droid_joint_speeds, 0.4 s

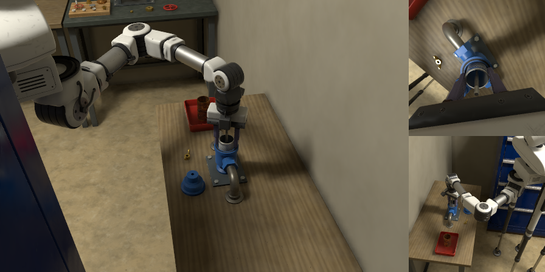R joints -39 94 89 117 86 90 57, 650 -143 923, 0 0 -100, 71 -71 0, 47. Torso joints 643. Base. Camera 146 -868 1662, 39 67 -63, 86 -52 -1

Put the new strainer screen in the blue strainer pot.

[0.00, 0.00, 0.00, 0.00, 0.00, 0.00, 0.00, 0.43, 0.000, 0.000, 0.000, 0.000]
